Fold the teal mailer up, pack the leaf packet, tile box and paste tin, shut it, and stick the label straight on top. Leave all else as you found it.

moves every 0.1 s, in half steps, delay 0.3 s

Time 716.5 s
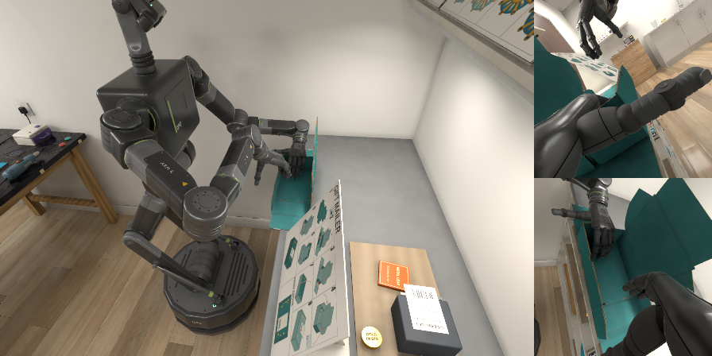C539 R496661445492600494582510556096t515491623i521603625m504604625r487604621l472603603e461613357 L518699498485588454513548587060t623481541i521409626m504404626r487409622l472408608e458657543

Ri503511493m499482497r498481499l497483504
Ri502512492m501482497r500482498l499483503
Ri501514491m502483496r501483496l502483501
Ri501512490m501484494r502483495l504484499
Ri501509492m501484493r502484494l506485498
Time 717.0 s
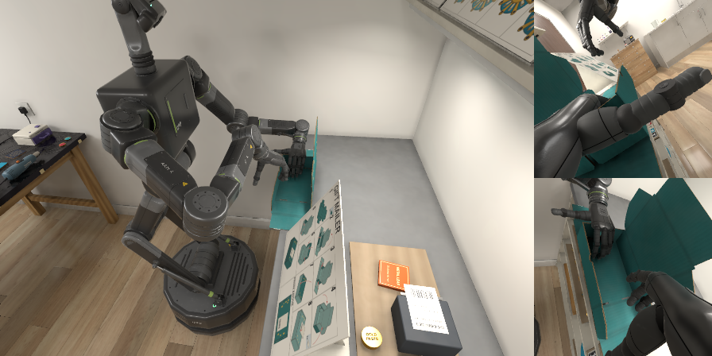C539 R496661445492600494582510556096t515484622i525623615m503578625r485577622l468579611e462613357 L518699498485588454513548587060t623481541i521409626m504404626r487409622l472408608e458657543

Ri501506494m500485492r502485493l506486497
Ri501506494m500486491r502486491l506486495
Ri500506494m500487490r502486490l505486494
Ri500505494m501488489r502488490l505487493
Ri500505494m500489488r502489489l505488492
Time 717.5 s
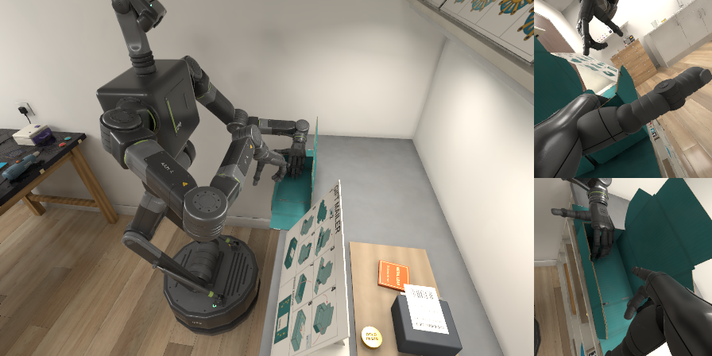C539 R496661445492600494582510556096t515484621i526638604m504552614r488550613l475553610e462613357 L518699498485588454513548587060t623481541i521409626m504404626r487409622l472408608e458657543

Rm500490488r501490488l505490492
Rm500492487r501491487l504493493
R504502500m501493487r501492487l503496494
Rm500496489r501494488l503498495
Rm500499492r500497490l503499496
